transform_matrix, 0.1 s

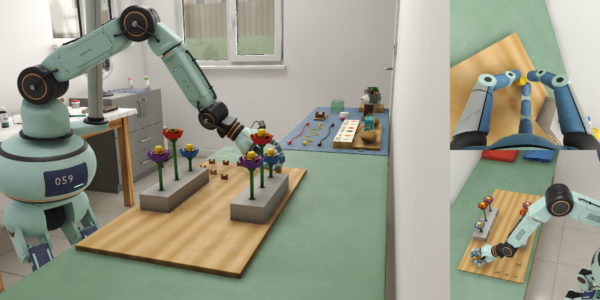R 581 417 45, 74 35 -57, 63 -66 41, 15, tips 0 -17 146, 11 6 144, -13 10 146. Base. Camera 1316 -598 406, -67 70 -25, 73 68 -3
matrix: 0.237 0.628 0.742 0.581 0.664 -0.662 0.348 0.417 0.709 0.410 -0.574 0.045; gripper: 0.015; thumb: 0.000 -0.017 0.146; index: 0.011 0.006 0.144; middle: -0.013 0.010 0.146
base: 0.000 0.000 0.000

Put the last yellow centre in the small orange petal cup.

matrix: 0.237 0.628 0.742 0.581 0.664 -0.662 0.348 0.417 0.709 0.410 -0.574 0.050; gripper: 0.000; thumb: 0.000 -0.013 0.145; middle: -0.009 0.003 0.144
